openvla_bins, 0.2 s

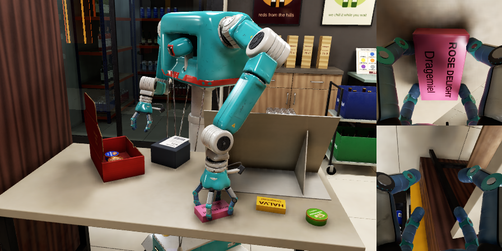R -229 13 1515, -18 98 7, -67 -7 -74, 64, tips 0 -39 123, 39 0 123, 0 39 123, -39 0 123. L 75 241 921, -1 95 30, 94 11 -31, 78, tips 0 47 123, 43 0 123, 0 -44 123, -45 0 123. Base. Camera 535, 1 -95 -31

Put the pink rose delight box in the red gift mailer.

128 128 128 128 128 128 129 128 128 128 128 128 128 128 128 128 128 128 128 128 128 128 128 128 128 128 128 128 128 128 129 128 127 128 129 128 128 128 128 128 128
